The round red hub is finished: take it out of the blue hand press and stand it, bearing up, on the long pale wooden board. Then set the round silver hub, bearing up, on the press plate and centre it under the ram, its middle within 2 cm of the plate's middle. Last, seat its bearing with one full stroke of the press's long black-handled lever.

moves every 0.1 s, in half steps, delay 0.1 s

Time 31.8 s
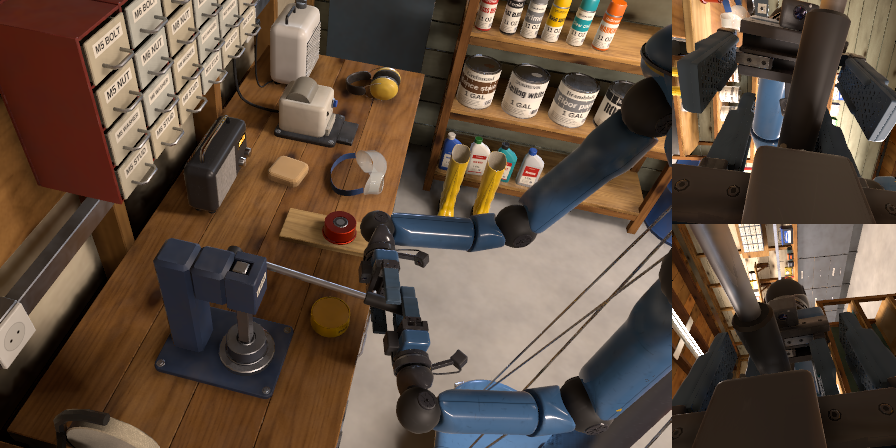C545 R538717405504503400490599503094e615716470 L547717417496498600510401498043e628726368

R494502599 L506470501498502492470
R497500597 L506450501497500486500
R501500575 L504428501496500478500
R502500551 L500408500494500473500
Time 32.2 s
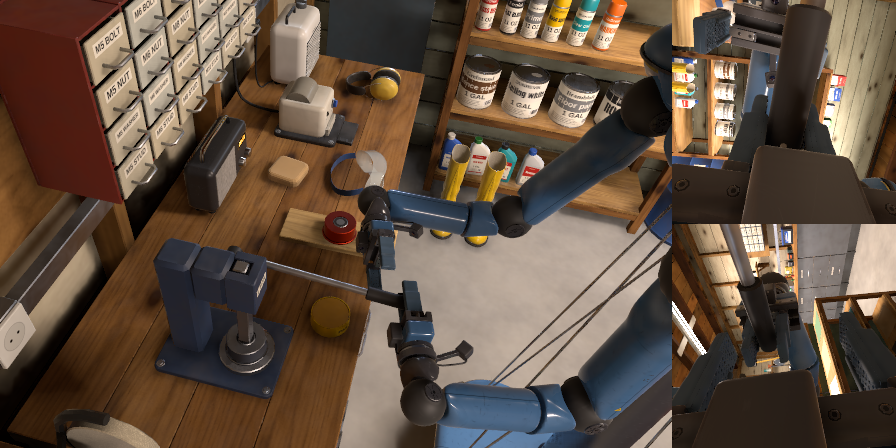C545 R536716426503503400490599502094e614715478 L547709417496499600505400499030e628726368

R501502524 L494400501494500469500
R499502506 L489400504494502469500
L483402506500504469500
L479402506506504468500
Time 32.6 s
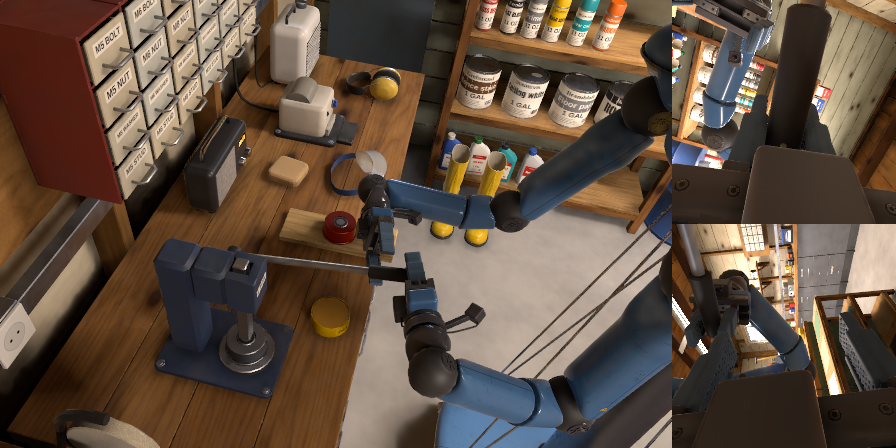C545 R537716433504503400490599502094e614715480 L546688417496505600480402504030e617725367

L473402508512504467500
L467402509516504466500
L459404510517502466500
L453406512519500465500
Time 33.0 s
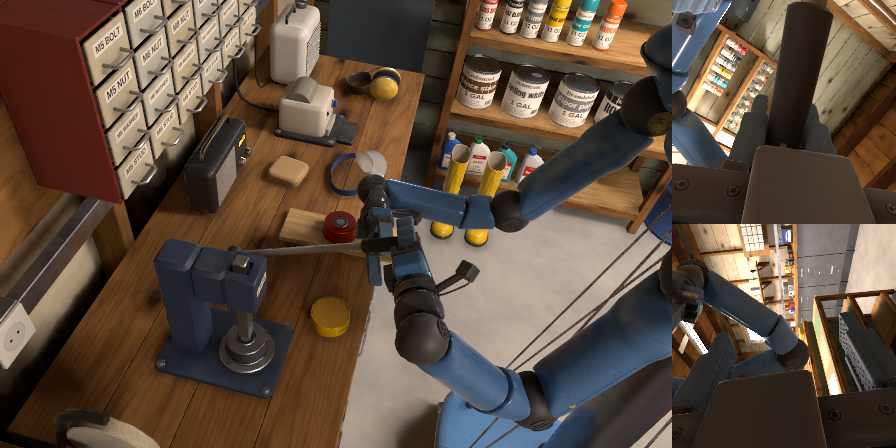C545 R536716433504503400490599502094e613714480 L540667419501504600457410504030e598719365

L445410511519496465500
L439412512517496466500
L433416514517494466500
L428420515517494466500
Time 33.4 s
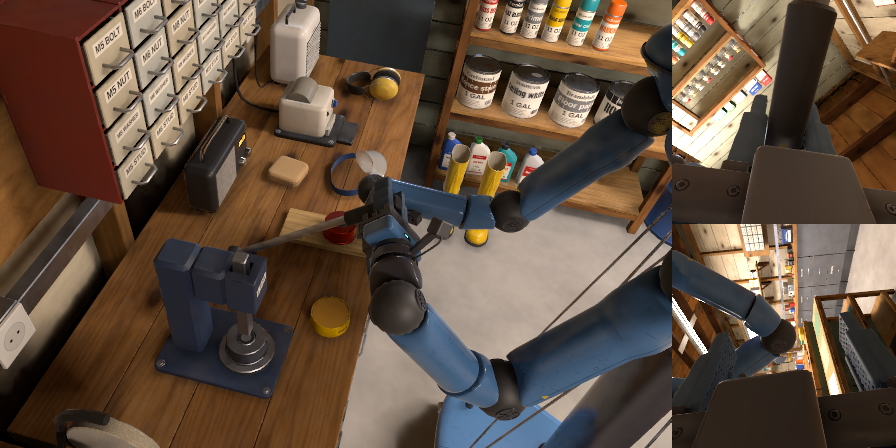C545 R537716433504503400490599502094e613714480 L527645422500494600432427496031e578707366

L422424516517492466500
L416430517516490466500
L409436517514488467500
L406442517514486467500
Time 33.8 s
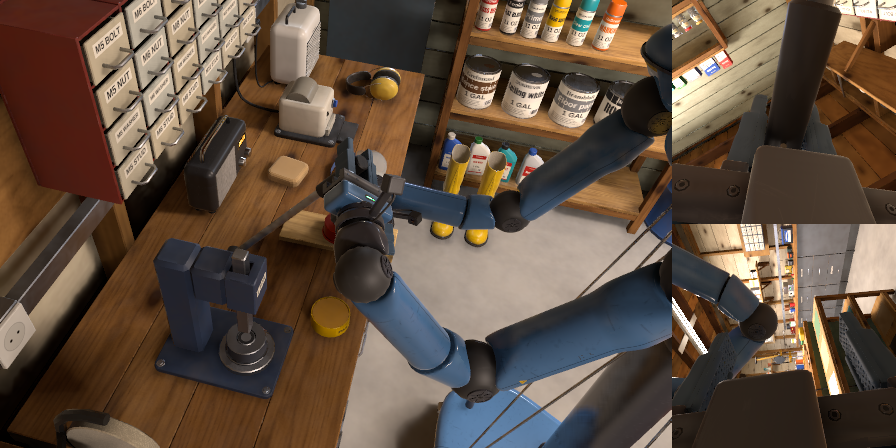C545 R537716433504503400490599502094e613714480 L510630425494487599416448487031e565695368

L402450518514486469500
L400456519512486469500
L396464519510484469500
L394470520508482470500
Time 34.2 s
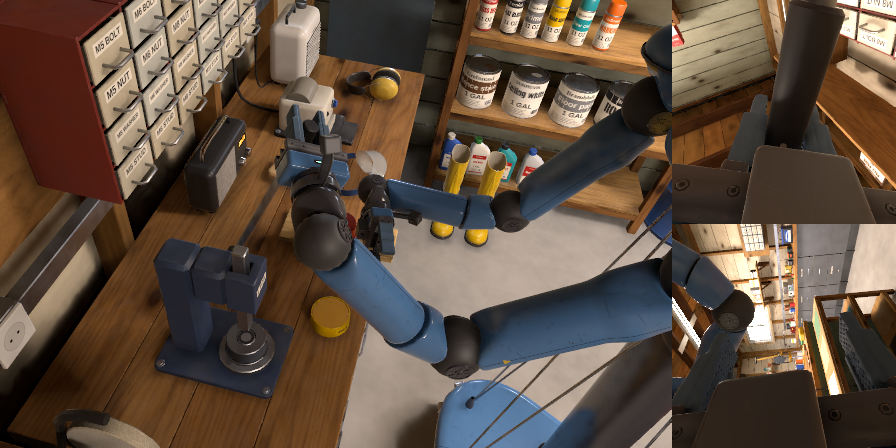C545 R537716433504503400490599502094e613714480 L488619430482483597407471478030e556682372

L392480520508482470500
L392486520506482470500
L394494520504482471500
L398500519505480474534
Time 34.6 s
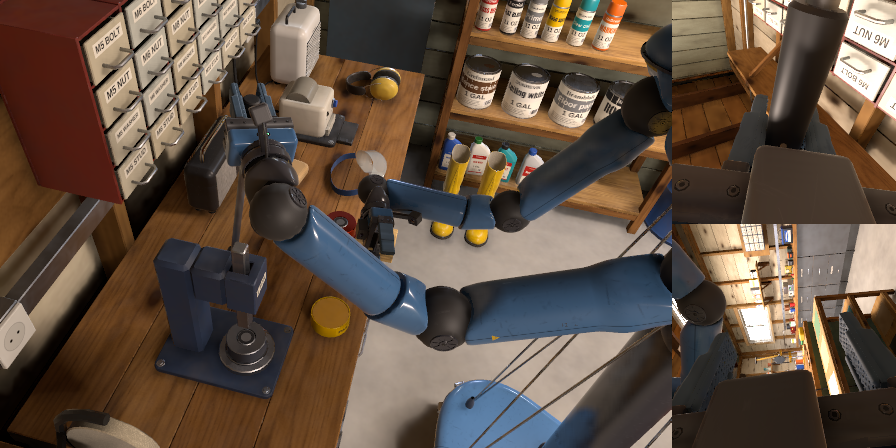C545 R537716433504503400490599502094e613714480 L469615434470485594405492469030e550671374

L419504513502480479500
L446504507502484487500
L472502504501488494500
hold
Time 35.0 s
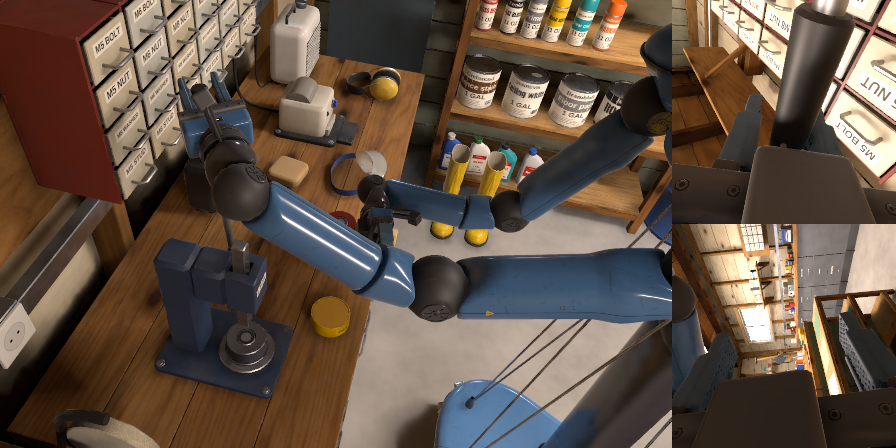C545 R536717433504503400490599502094e613715480 L451616437460489591408507461046e546658377

hold
hold
hold
hold
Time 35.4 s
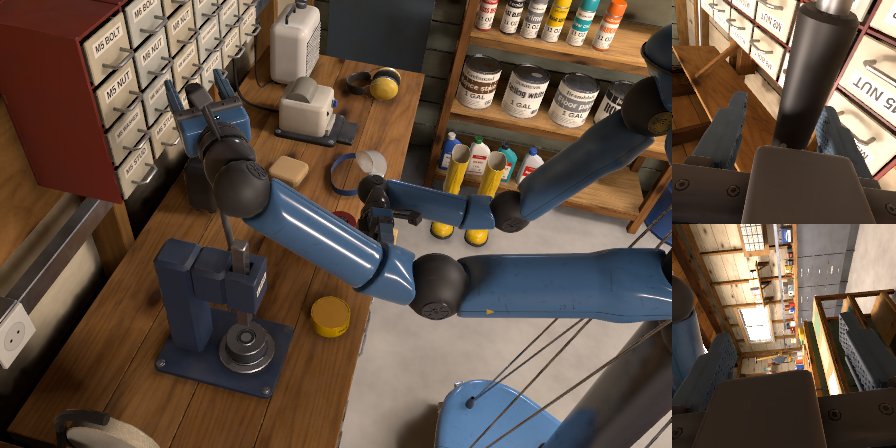C545 R537716433504503400490599502094e613714480 L450615437457489590410508458064e546658377

hold
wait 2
R500500500
hold
L500500500
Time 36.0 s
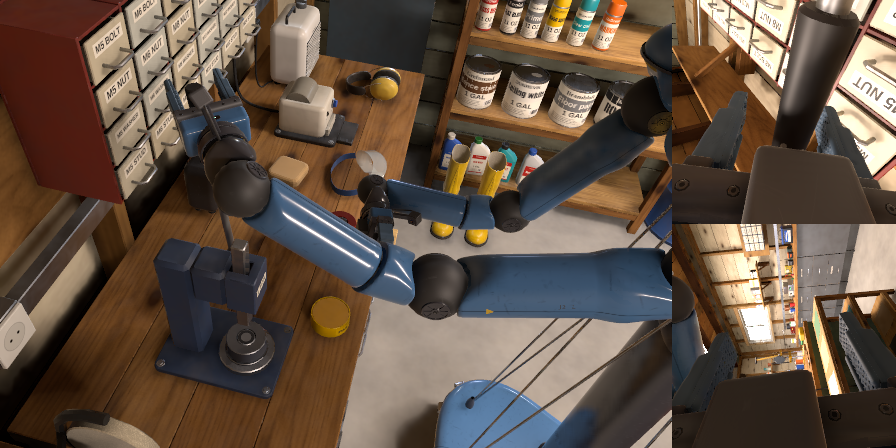C545 R536717433504503400490599502094e613714480 L450615437457489590410508458064e546658377

R500500500
hold
L506500491500500500530
L513502473
L522506450
L535508430
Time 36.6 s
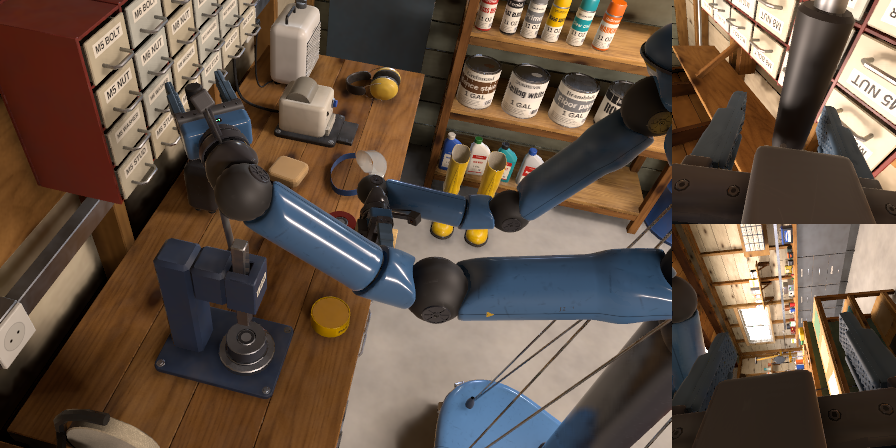C545 R536717433504503400490599502094e613714480 L451616435457489590410508458072e547660376

L534508428
L528506445
L516504468
L506502491
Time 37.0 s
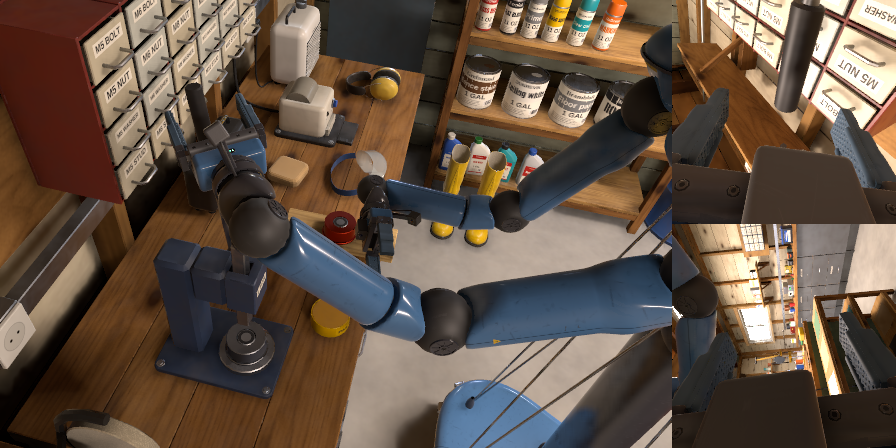C545 R536717433504503400490599503094e613714480 L458617420457489590410508457094e549669368

L502498502
hold
hold
hold
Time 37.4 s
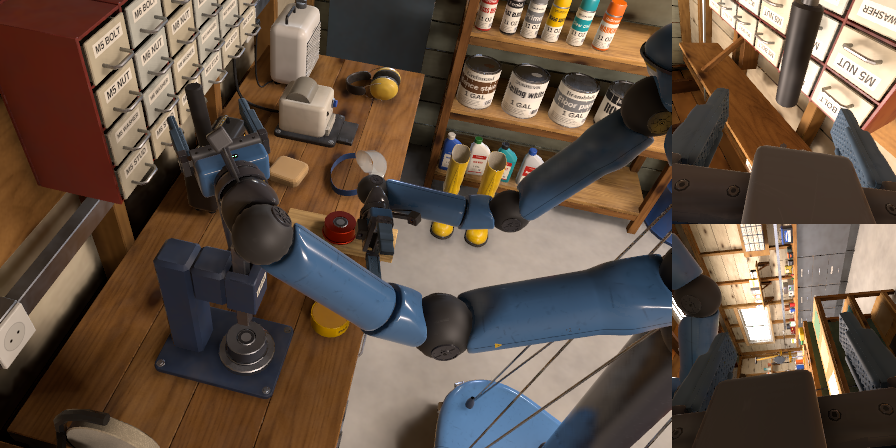C545 R536717433504503400490599502094e613714480 L459618419457489590410508458094e550670367

hold
L501498496
hold
hold
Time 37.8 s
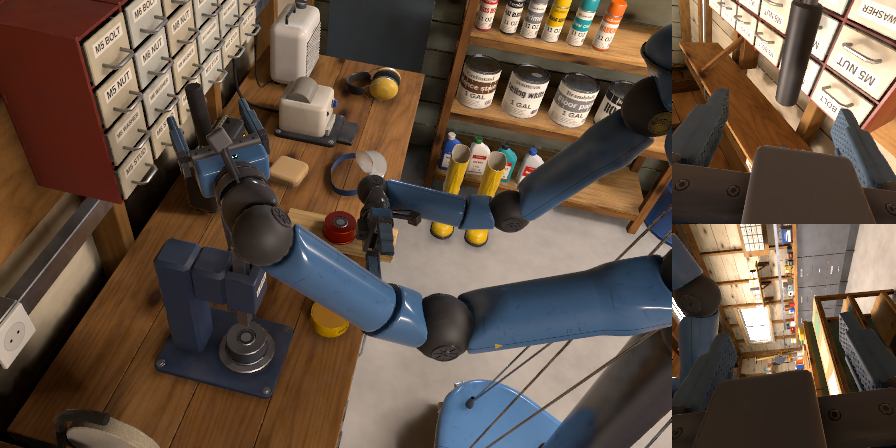C545 R536717433504503400490599502094e613714480 L459618419457489590410508458094e550669367

hold
hold
hold
hold
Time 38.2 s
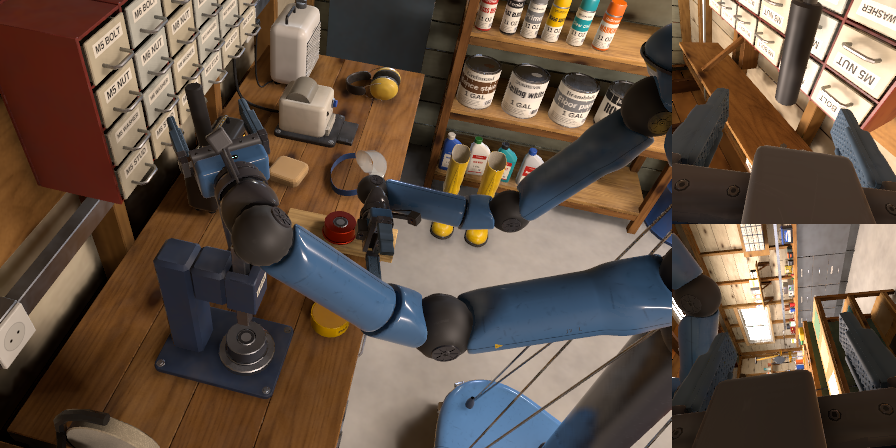C545 R536717433504503400490599502094e613714480 L459617419457489590410508458094e550669367

hold
hold
hold
hold
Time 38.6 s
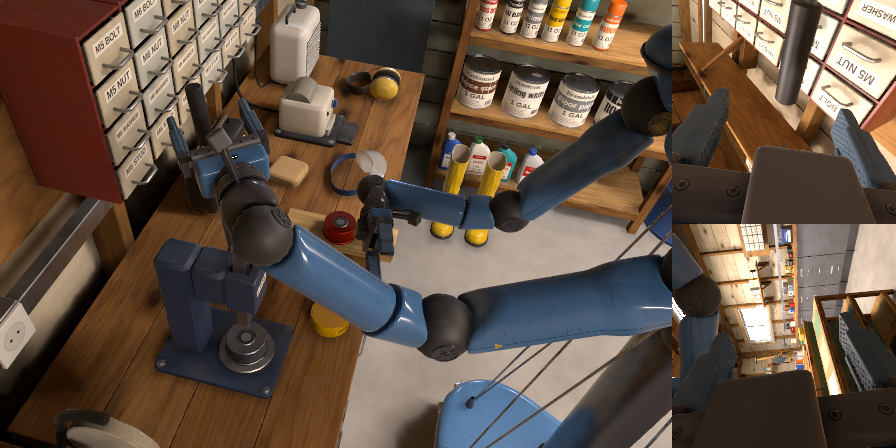C545 R536717433504503400490599502094e613714480 L459617419457489590410508458094e550669367

done
